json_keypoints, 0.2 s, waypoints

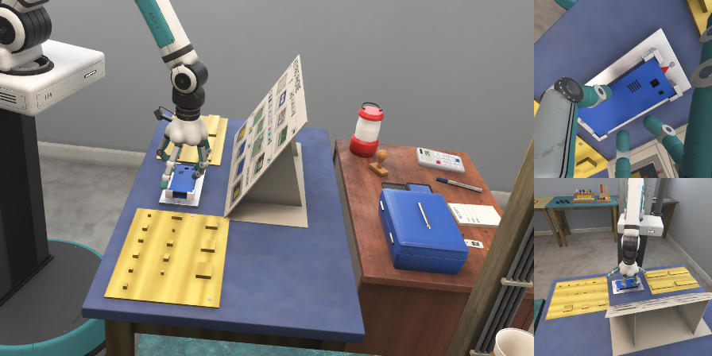R 519 8 54, 0 0 -100, 95 30 0, 53, tips 0 -35 146, 113 -37 129, 20 28 147, -20 28 147, -112 -37 129. Base. Camera 1024 -1135 786, -21 84 -51, 94 31 12
{"arm": {"points": [519.4, 7.5, 173.5, 484.4, -3.1, 53.5, 554.1, 19.1, 53.5], "thumb": [0.0, -34.9, 146.5], "index": [112.8, -36.8, 129.2], "middle": [20.1, 28.1, 146.6], "ring": [-20.1, 27.7, 146.5], "little": [-112.5, -36.9, 129.4]}, "base": [0.0, 0.0, 0.000]}

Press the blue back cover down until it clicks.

{"arm": {"points": [506.5, 5.0, 192.0, 463.5, -10.1, 72.1, 549.7, 18.0, 71.9], "thumb": [0.0, -44.6, 146.5], "index": [112.7, -37.1, 129.3], "middle": [25.8, 36.2, 146.6], "ring": [-26.3, 35.9, 146.6], "little": [-112.4, -36.2, 129.3]}, "base": [0.0, -0.2, 0.000]}
